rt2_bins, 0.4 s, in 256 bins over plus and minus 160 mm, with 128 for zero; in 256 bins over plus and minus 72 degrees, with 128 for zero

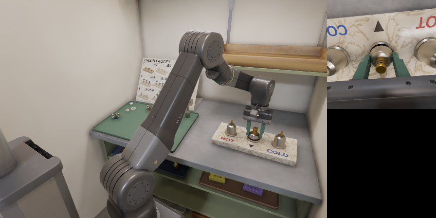R 636 -211 58, -1 0 -100, -8 100 0, 42. Camera -201 -345 609, 70 53 -47, 58 -81 -6

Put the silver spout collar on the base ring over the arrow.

0 128 127 123 128 128 128 133
